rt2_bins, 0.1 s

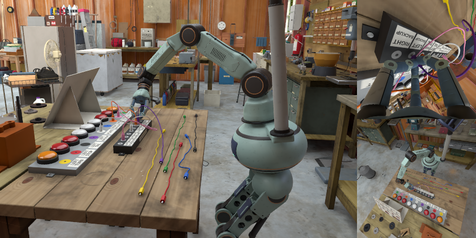R 528 -63 64, 3 67 -74, 1 74 67, 1, tips 0 -4 141, 10 2 144, -10 2 144. Base. Camera 200 1369 464, 9 -96 -27, -100 -9 1

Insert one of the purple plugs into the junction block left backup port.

0 128 128 126 128 128 128 210 128 128 128 128 128 128 128 128 128 128 128 128
